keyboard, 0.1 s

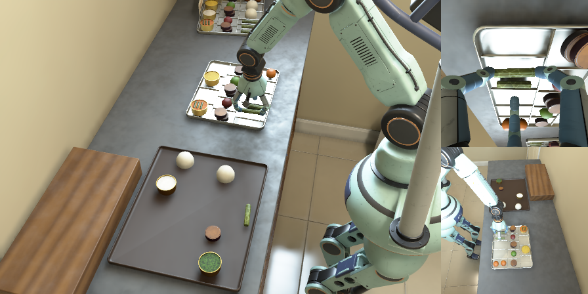R 98 1032 1158, 5 98 17, -71 -8 70, 66, tips 0 -43 146, 37 22 147, -32 19 146. Base. Camera 1067, -1 73 68, 100 1 0

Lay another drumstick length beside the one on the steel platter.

> f4 x15
